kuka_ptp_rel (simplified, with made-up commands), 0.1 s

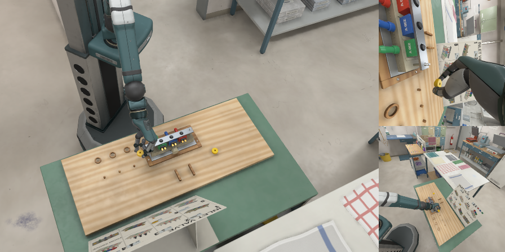R joints 49 24 112 -7 -47, 446 -464 105, -10 -55 -83, 97 -23 4, 11, tips 15 29 124, 16 64 125, 7 45 64. Torso joints 595. Base. Camera 791 -979 1264, -17 51 -84, 90 44 8

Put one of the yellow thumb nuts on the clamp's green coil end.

PTP_REL {A1 -1.50, A2 -1.98, A3 1.77, A4 0.23, A5 -0.05}
GRIP(0.0)
SET_middle({middle_x 0.0, middle_y 0.1, middle_z -1.0})
